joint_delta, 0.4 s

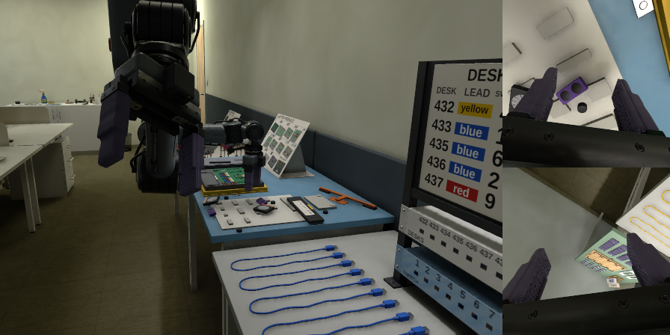R joints -6 6 93 134 4 -98 -43, -14 -706 389, -10 -67 -74, 75 43 -49, 94. L joints -12 3 -10 107 5 -96 -33, 360 199 74, 0 1 -100, 63 78 1, 68. Torso joints 624. Base. Camera -19 -1100 490, 27 93 -25, 96 -27 1

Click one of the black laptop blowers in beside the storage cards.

R501499501500500500498500 L561499351444488502570500 B500500500
